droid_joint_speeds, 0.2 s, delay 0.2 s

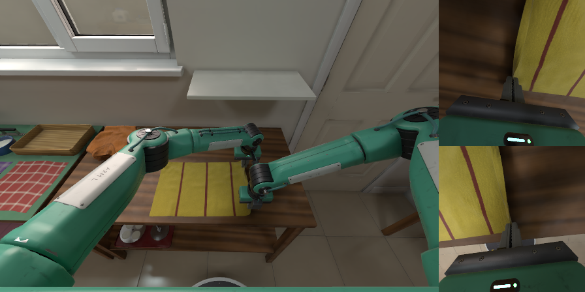R joints 90 32 -124 119 -113 59 93, 445 -124 38, 6 3 -100, 1 -100 -3, 2. L joints 76 -6 -100 56 77 -74 -114, 650 -119 39, 10 2 -100, -1 100 2, 3. Torso joints 649. Base. Head 0 45. Camera 138 -1 682, 70 0 -71, 0 -100 0

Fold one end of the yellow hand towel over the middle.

[0.11, -0.21, 0.13, 0.00, 0.21, 0.24, 0.10, 1.00, 0.08, 0.29, 0.11, 0.39, 0.03, 0.01, 0.06, 1.00, 0.000, 0.000, 0.000, 0.00, 0.00, 0.00]
